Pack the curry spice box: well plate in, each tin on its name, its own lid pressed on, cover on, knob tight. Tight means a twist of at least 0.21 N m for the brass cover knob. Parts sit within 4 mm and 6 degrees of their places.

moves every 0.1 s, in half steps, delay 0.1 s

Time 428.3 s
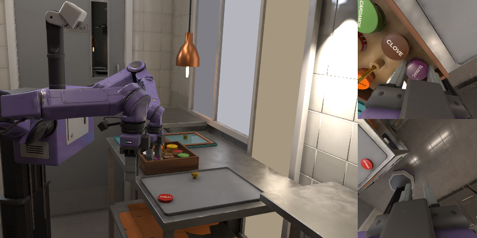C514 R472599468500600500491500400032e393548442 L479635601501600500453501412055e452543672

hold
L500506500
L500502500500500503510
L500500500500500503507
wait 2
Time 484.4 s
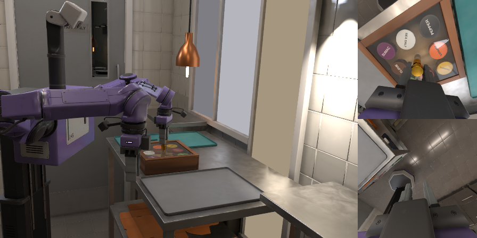C514 R472599468500600500491500400032e393548442 L489620625500600500536500593030e438560692

L503500500499594499500
hold
hold
L500500500500502500500
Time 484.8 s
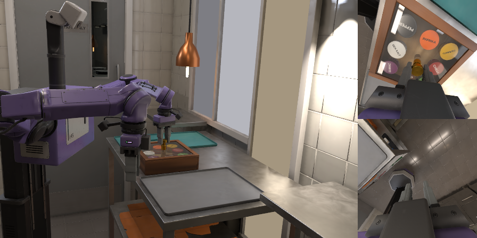C514 R472599468500600500491500400032e393548442 L489620625500600500577500563030e439561692

hold
L500500500500492500510
L501500499500458500500
L501500499500418500500e501498499
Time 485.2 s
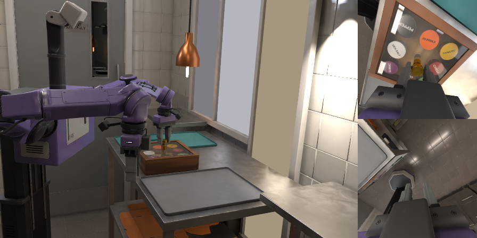C514 R473599468500600500491500400032e393548442 L489620625500600500576500565041e438561692

L500500500500388500500
L500500500500376500500
L500500500500374500500
L500500500500372500500
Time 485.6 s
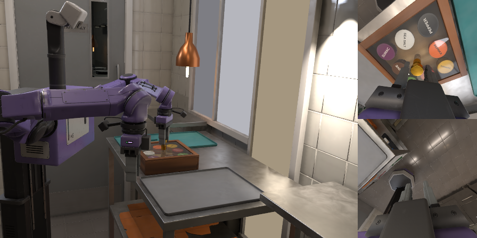C514 R473599468500600500491500400032e393548442 L489620625500600500513500599040e438560692

L500500500500372500500
L500500500500372500500e499488499
L500500500500374500500
L499500501500380500500
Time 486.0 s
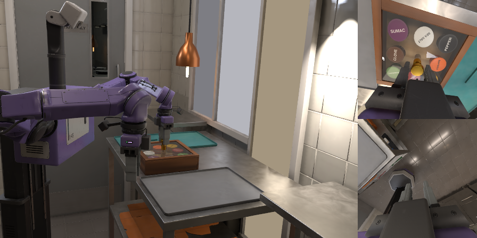C514 R473599468500600500491500400032e393548442 L489620625500600500449500586040e438557691

L499500501500416500500
L500498500500456500500
hold
L500500500
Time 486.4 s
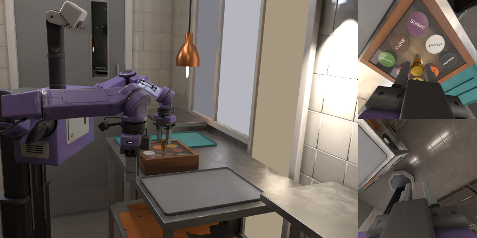C514 R472599468500600500491500400032e393548442 L489620625500600500416500554040e438555691

hold
L500500500500508500481
L500500500500542500500
L500500500500582500500
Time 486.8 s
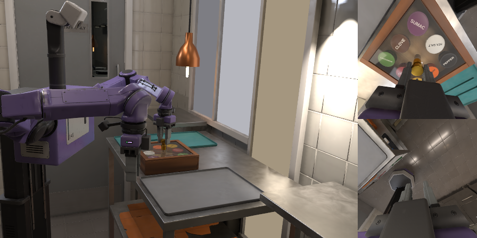C514 R472599468500600500491500400032e393548442 L489620625500600500419500559030e438556691

L500500500500612500500e503518503
L500500500500624500500
L500500500500628500500
L500500500500628500500
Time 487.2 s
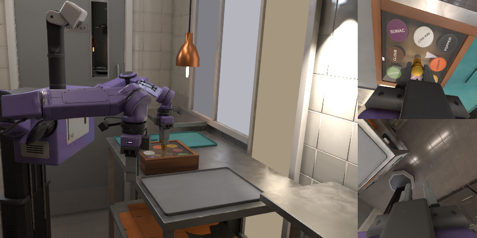C514 R473599468500600500491500400032e393548442 L489620625500600500466500594030e438558691

L500500500500628500500
L499500501500622500500e500520506
L500500500500466500500
hold
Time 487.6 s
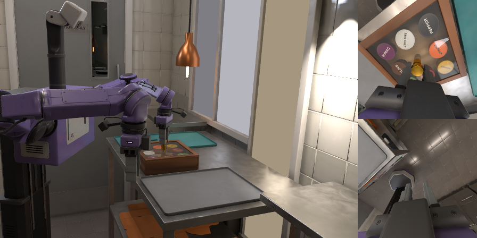C514 R473599468500600500491500400032e393548442 L489620625500600500536500593031e438560692

hold
hold
hold
L500500500500530500500
